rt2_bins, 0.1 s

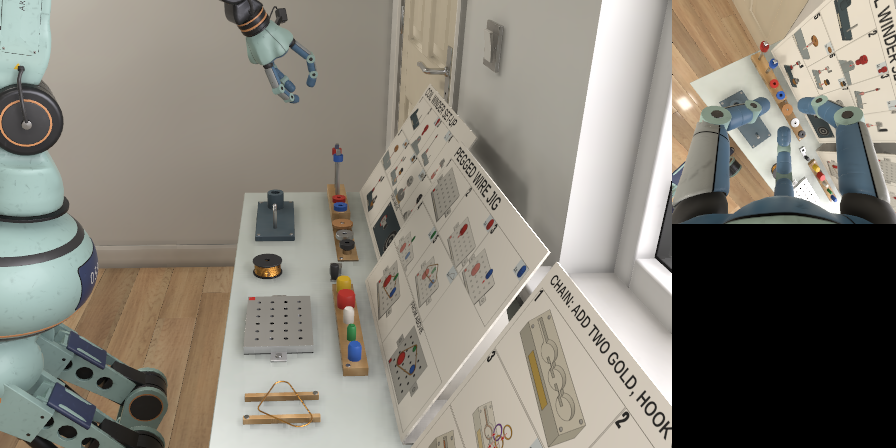R 451 153 1046, 53 21 -82, 45 -89 7, 37, tips 0 -27 147, 23 13 146, -23 13 146. Base. Camera 281 -1232 1357, 17 90 -40, 98 -17 2

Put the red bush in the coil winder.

0 128 127 120 128 128 128 187 128 128 128 128 128 128 128 128 128 128 128 128
